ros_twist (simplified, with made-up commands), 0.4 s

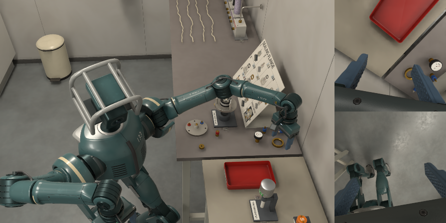R 388 -278 358, 0 0 -100, 0 -100 0, 110. L 509 495 215, 0 0 -100, -94 34 0, 74. Base. Camera 863 -534 1337, -51 52 -69, 73 68 -3

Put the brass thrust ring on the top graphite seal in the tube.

right_twist: {linear: {x: 0.000, y: 0.000, z: 0.000}, angular: {x: 0.00, y: 0.00, z: 0.00}}
right_gripper: {position: 0.110}
left_twist: {linear: {x: -0.006, y: 0.022, z: -0.023}, angular: {x: 0.00, y: 0.00, z: 0.00}}
left_gripper: {position: 0.074}
cmd_vel: {linear: {x: 0.000, y: 0.000}, angular: {z: 0.000}}
